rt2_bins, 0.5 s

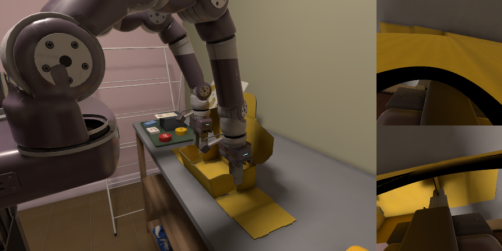R 468 -115 899, 11 -2 -99, -12 -99 0, 3. L 484 105 915, -1 0 -100, -11 -99 0, 35. Base. Camera 59 -542 1272, 47 82 -33, 86 -51 -3

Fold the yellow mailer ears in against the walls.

0 128 128 128 128 128 128 241 128 127 119 129 128 128 177 128 128 128
